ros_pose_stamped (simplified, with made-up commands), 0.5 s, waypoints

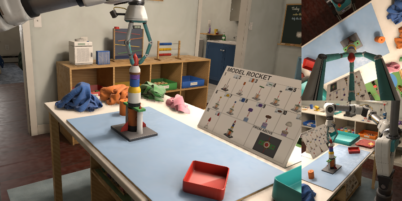R 567 -139 296, 0 0 -100, 87 50 0, 20, tips 0 -17 198, 13 9 199, -15 9 199. Camera -2 -1074 456, 55 79 -27, 83 -56 4
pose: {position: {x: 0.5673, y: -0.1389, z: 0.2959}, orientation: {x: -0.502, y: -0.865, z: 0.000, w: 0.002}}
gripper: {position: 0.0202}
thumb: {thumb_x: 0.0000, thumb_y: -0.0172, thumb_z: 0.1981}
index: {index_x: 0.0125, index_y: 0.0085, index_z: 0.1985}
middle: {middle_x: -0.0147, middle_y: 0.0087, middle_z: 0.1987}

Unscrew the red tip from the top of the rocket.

pose: {position: {x: 0.5667, y: -0.1392, z: 0.2966}, orientation: {x: -0.450, y: -0.893, z: 0.000, w: 0.002}}
gripper: {position: 0.0259}
thumb: {thumb_x: 0.0000, thumb_y: -0.0192, thumb_z: 0.1983}
index: {index_x: 0.0160, index_y: 0.0099, index_z: 0.1989}
middle: {middle_x: -0.0164, middle_y: 0.0100, middle_z: 0.1989}
